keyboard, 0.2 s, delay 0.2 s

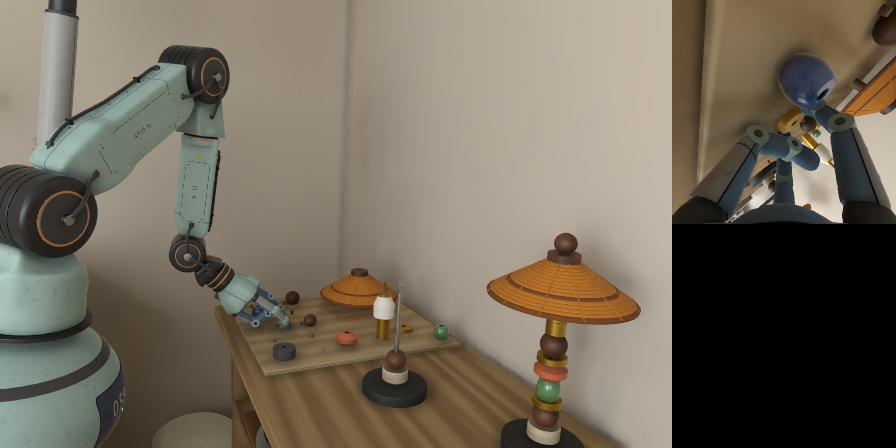R -116 429 1067, 71 68 20, 65 -73 19, 42, tips 0 28 102, 26 15 152, -25 15 152. Base. Camera 1265, 1 19 98, 100 -3 0

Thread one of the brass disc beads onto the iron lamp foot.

> d1 r19 s1 x17
